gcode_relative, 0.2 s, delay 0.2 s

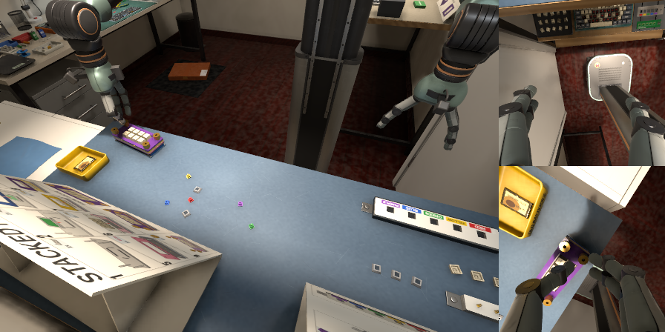R 364 -469 68, 0 0 -100, -85 -53 0, 20, tips 0 -19 145, 12 18 147, -12 18 146. L 173 263 62, -1 -1 -100, -13 -99 1, 126, tips 0 75 145, 12 -74 147, -12 -74 147. Base. Camera 749 74 471, -61 -27 -75, -37 93 -3

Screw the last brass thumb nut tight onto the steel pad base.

T1 G91 G1 X-6.5 Y-0.7 Z4.6 A0.0 B0.0 C23.0 S20.4
